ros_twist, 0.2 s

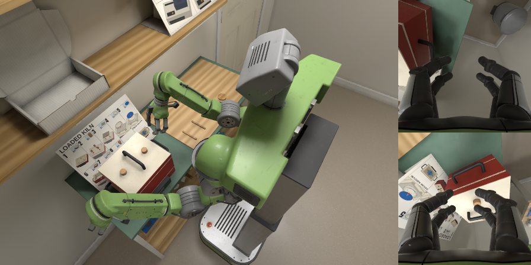R 479 87 265, 14 32 -94, -91 40 0, 39, tips 18 -28 147, 18 27 147, -18 27 147, -18 -27 146. L 390 497 209, 36 11 -93, -30 95 0, 49, tips 19 33 147, 18 -33 146, -18 -32 146, -18 33 147. Base. Camera -68 457 1116, 35 -45 -82, -81 -58 -3

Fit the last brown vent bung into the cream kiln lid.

right_twist: {linear: {x: 0.001, y: -0.140, z: 0.024}, angular: {x: -0.01, y: -0.02, z: -0.18}}
right_gripper: {position: 0.039}
right_thumb: {thumb_x: 0.000, thumb_y: 0.000, thumb_z: 0.000}
right_index: {index_x: 0.000, index_y: 0.000, index_z: 0.000}
right_middle: {middle_x: 0.000, middle_y: 0.000, middle_z: 0.000}
right_ring: {ring_x: 0.000, ring_y: 0.000, ring_z: 0.000}
left_twist: {linear: {x: 0.000, y: 0.000, z: 0.000}, angular: {x: 0.00, y: 0.00, z: 0.00}}
left_gripper: {position: 0.050}
left_thumb: {thumb_x: 0.000, thumb_y: 0.000, thumb_z: 0.000}
left_index: {index_x: 0.000, index_y: 0.000, index_z: 0.000}
left_middle: {middle_x: 0.000, middle_y: 0.000, middle_z: 0.000}
left_ring: {ring_x: 0.000, ring_y: 0.000, ring_z: 0.000}
cmd_vel: {linear: {x: 0.000, y: 0.000}, angular: {z: 0.00}}
